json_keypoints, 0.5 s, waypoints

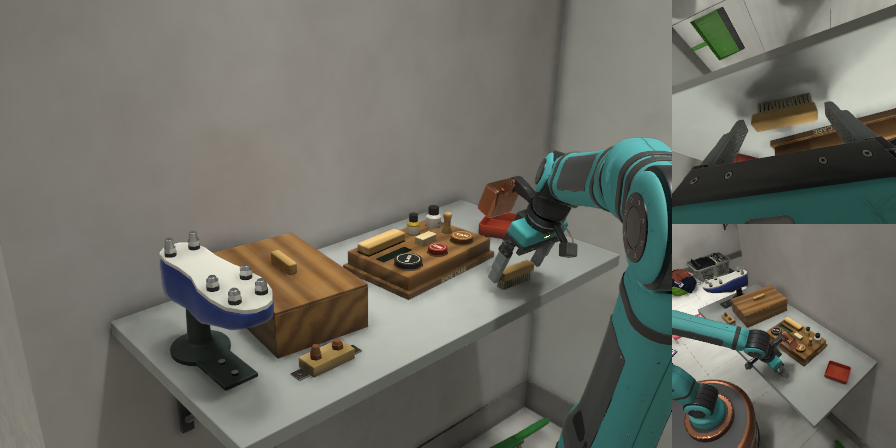R 423 -124 34, 39 8 -92, -21 98 0, 108. Camera -588 658 640, 86 -34 -38, -38 -92 -2
{"arm": {"points": [375.8, -133.0, 143.6, 436.2, -186.2, 34.0, 409.9, -60.8, 33.5]}}

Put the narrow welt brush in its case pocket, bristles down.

{"arm": {"points": [375.6, -133.3, 143.1, 432.5, -168.9, 33.3, 413.4, -77.9, 33.2]}}
